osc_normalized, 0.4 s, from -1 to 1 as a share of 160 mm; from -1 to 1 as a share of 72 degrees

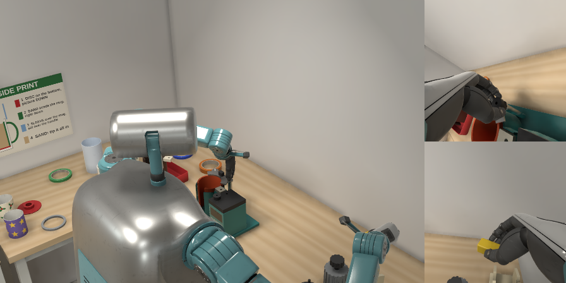R 538 -301 242, 29 59 -76, 95 -25 17, 19, tips 16 29 125, 21 62 126, 4 63 125. L 524 314 168, 0 0 -100, -68 -73 0, 20, tips 15 -30 124, 24 -64 125, 6 -65 125. Base. Camera -453 -963 1172, 51 72 -47, 80 -60 -5

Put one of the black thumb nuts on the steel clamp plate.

[0.000, 0.000, 0.000, 0.000, 0.000, 0.000, 0.92, 0.000, 0.000, 0.000, 0.000, 0.000, 0.000, 0.000, 0.000, 0.000, 0.009, 0.000, -0.015, 0.000, 0.000, 0.000, 0.91, 0.000, 0.000, 0.000, 0.000, 0.000, 0.000, 0.000, 0.000, 0.000, 0.000, 0.000, 0.000]
